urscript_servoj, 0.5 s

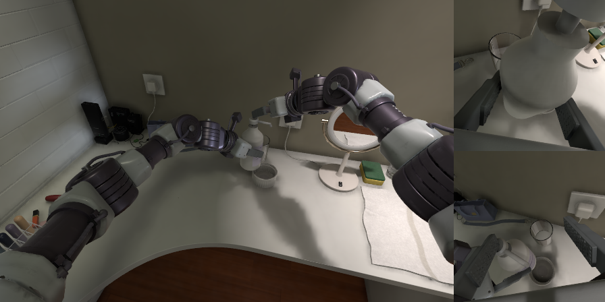R joints 86 5 -69 44 -46 -16 -100, 817 50 268, 66 45 -60, 55 -84 -2, 103. L joints 65 23 -55 58 -42 -14 -120, 790 97 131, 64 -48 -60, -59 -81 1, 70. Torso joints 686. Camera 142 22 648, 75 19 -63, 25 -97 0
servoj([1.5020, 0.0853, -1.1960, 0.7691, -0.8078, -0.2710, -1.7429]) # right
rq_move(2) # right
servoj([1.1315, 0.4066, -0.9622, 1.0043, -0.7394, -0.2356, -2.0946]) # left
rq_move(83) # left
set_torso([0.686])

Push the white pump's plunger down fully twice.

servoj([1.5520, 0.0670, -1.1966, 0.7390, -0.8622, -0.2711, -1.7333]) # right
rq_move(0) # right
servoj([1.1306, 0.4151, -0.9587, 1.0272, -0.7354, -0.2423, -2.0920]) # left
rq_move(106) # left
